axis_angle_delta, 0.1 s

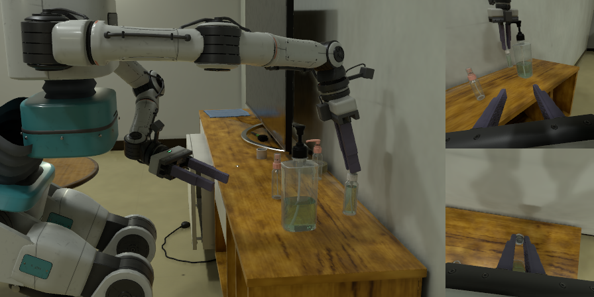R 677 -98 142, 26 0 -97, 1 -100 0, 19. L 374 43 74, 80 -54 -26, -56 -83 0, 65. Camera 276 -1323 485, 8 97 -23, 100 -9 -2

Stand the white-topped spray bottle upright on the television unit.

right position: 0.0 -0.2 -2.2; rotation: -0.71 -0.64 -0.29 0.4; gripper: 0.1
